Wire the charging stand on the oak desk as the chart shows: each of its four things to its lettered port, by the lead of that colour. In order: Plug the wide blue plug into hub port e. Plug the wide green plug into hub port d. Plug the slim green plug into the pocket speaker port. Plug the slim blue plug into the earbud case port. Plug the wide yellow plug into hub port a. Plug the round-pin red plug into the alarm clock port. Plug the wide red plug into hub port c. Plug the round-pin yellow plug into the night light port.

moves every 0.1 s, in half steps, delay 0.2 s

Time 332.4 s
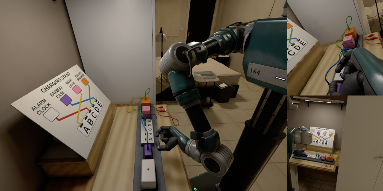C529 R505601342410542513509488599011t518529607i517566610m506544574r490540566l479539560e527528358

Rt498469508i500526505
Rt498478501i501515499
Rt498488498i501506498
hold
Rt499498499i500503499
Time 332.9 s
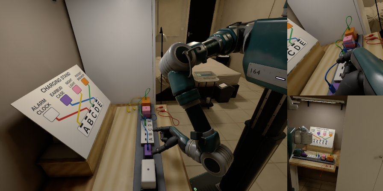C529 R505601342410542513509488599067t516491624i515603625m506544574r490540566l479539560e527528358

hold
hold
hold
hold
hold
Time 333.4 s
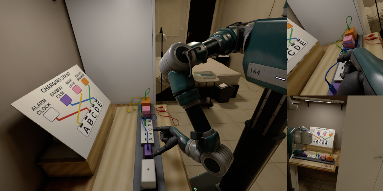C529 R505601342410542513509488599071t515488623i515605624m506544574r490540566l479539560e527528358

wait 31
R507470502499500498500t500509502i500497501
R504444510496502495500t500515501i500491501e485444516
R482442537487510479500t500516501i500488501e460432567
R456462568478516463500t500512500i500488500e445436623
R435478589472520453500t500512500i500489500
R429492595471520449500t500513500i500488500
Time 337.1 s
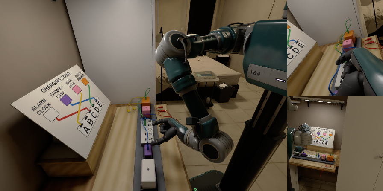C529 R502592349418555514513495599048t515505624i515592625m506544574r490540566l479539560e520516371

R429502595472520447500t500513500i500488500
R430504593476522449500t500510500i500488500
R433508594480522453500t500509500i500488500
R436510594484522455500t500501500i500495500
R440516598487524458500t500508498i501490498m500500499r500500499l500500499
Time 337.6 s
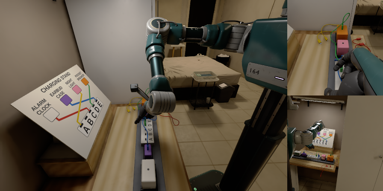C529 R485594373452587509532508594021t515522624i515573626m506544574r490540566l479539560e515507408

R444518600492526464500t499500500i500498500m500500501r500500501
R451522602496526471500t500503500i500497500
R458524601501528477500t500503500i500496500m500500501r500501500
R465526603507530486500t502519495i502482494m500500497r500500497l500501498
R471530603510532494500t500501500i500499500m499500500r500500499l500500501
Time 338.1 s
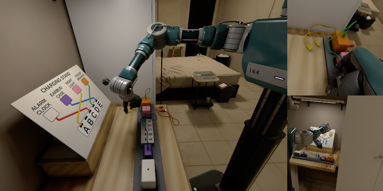C529 R472599399483598510555501584014t515526624i516566625m507544574r490540566l479539559e517513422

R476532603513534502500i499506502m500500501r500500501
R481534602514536509500l501500501
R485536598515534517500
R490540591514532519500
R494548572512526516500
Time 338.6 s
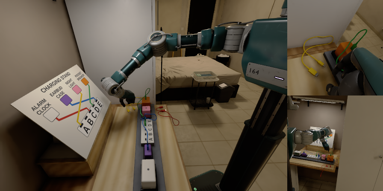C529 R466608426486596524577496563012t515528624i515566626m507544575r490540566l479539559e518523425

R498554552509520513500
R504556526505510509500
R509550508
R509530498
R506510498
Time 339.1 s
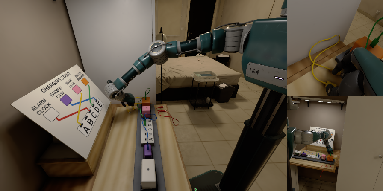C529 R465621439481593533586500551013t515527624i515566626m507544575r490540566l479539559e519534423

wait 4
R503496497
hold
R504496499
hold
hold
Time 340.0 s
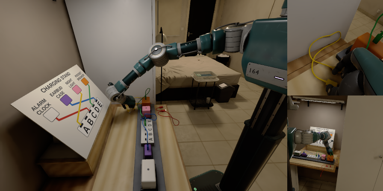C529 R465623438481593532586500551013t515527624i515566626m507544575r490540566l479539559e519535423

R506514500500502500500i500499499
R507530502i500499500
R507532499500502500500t500501500
R504520499
R504512499
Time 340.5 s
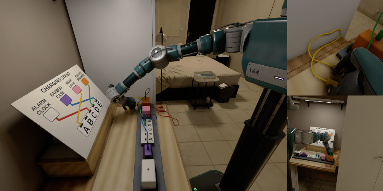C529 R465628439482593533587500550012t515527624i515565626m507544575r490540566l479539559e519539420

R506510500
hold
hold
Rt500501501i500496500
Rt500503501i500494500
Rt500504500i500493499
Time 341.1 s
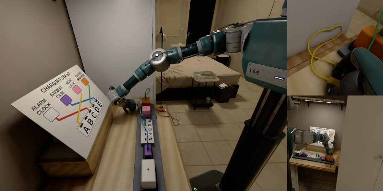C529 R465630439481593533587500550011t515528624i516565626m507544575r490540566l479539559e520541419

Rt499506500i500493500
Rt499506500i500494500
Rt499503499i500498499
Rt500507497i501494497m500500498r500500499l500500499
Rt500512496i502490496m500500497r500500497l500500497
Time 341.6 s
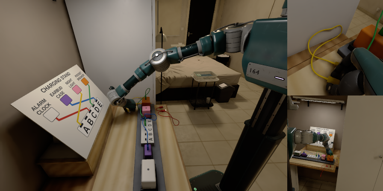C529 R465630438481593532587500550005t516531626i516559627m507544575r490540566l479539559e520541419

Rt501514496i502489496m500500497
R506500500t501514496m500500497r500500497l501500497
Rm500500497r500500497l501501498
Rm500500497l501501498
Rm500500497r500500497l500500498
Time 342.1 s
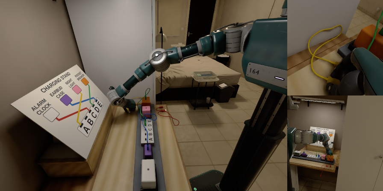C529 R465630438481593532587500550004t516531624i516557625m507544570r490540562l479540556e520541419

R506500498499496498500
R510498484491474492500t500511497i501492497m500500497r500501497l500500498
R513496467482448486500i501493498m500500497l500501498
R517496450477430477500t498509498m500500497r500501498e508468552
R515496444478422472500t499508498m500501497r500501498l500501499e507482539
R511496440479420468500t500507498
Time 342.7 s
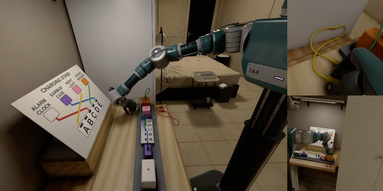C529 R466630434481596520572500569004t516532624i516558625m507544565r490541558l479540552e520535427

R508496437483420462500t500505499i501493498m499500500r499501500
R510498435488422460500t500506499m500500501
R510500435493424458500t500504499i501495499m500499502r500500502l500500501
R508500437498430459500m500499503r500500502l501499502
R508500440504436459500r500500502
